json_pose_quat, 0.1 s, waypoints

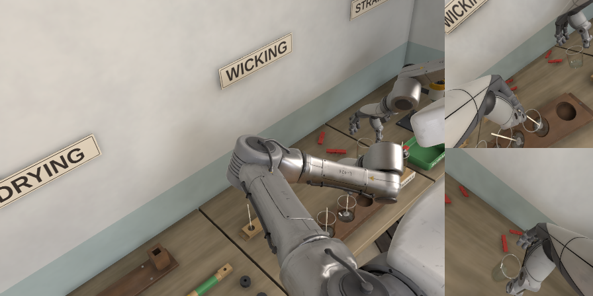R 579 -486 116, 0 0 -100, 100 1 0, 79, tips 11 3 134, 25 98 136, 7 98 135, -11 100 131. L 444 -223 148, 3 -2 -100, -100 0 -3, 0, tips 17 -41 135, 18 -56 136, 7 -47 78, -11 -43 69. Base. Camera -53 475 1040, 66 -40 -64, -61 -78 -14
{"right": {"position": [0.579, -0.486, 0.116], "rotation": [0.000, 0.705, 0.710, 0.001], "gripper": 0.079, "thumb": [0.011, 0.003, 0.134], "index": [0.025, 0.098, 0.136], "middle": [0.007, 0.098, 0.135], "ring": [-0.011, 0.100, 0.131]}, "left": {"position": [0.444, -0.223, 0.148], "rotation": [0.003, -0.707, 0.707, -0.016], "gripper": 0.000, "thumb": [0.017, -0.041, 0.135], "index": [0.018, -0.056, 0.136], "middle": [0.007, -0.047, 0.078], "ring": [-0.011, -0.043, 0.069]}, "base": [0.000, 0.000, 0.000]}

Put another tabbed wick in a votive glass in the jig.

{"right": {"position": [0.579, -0.485, 0.116], "rotation": [-0.001, 0.707, 0.707, 0.000], "gripper": 0.080, "middle": [0.007, 0.099, 0.135]}, "left": {"position": [0.444, -0.223, 0.134], "rotation": [0.003, -0.707, 0.706, -0.018], "gripper": 0.001, "thumb": [0.017, -0.042, 0.134], "index": [0.018, -0.053, 0.135]}}
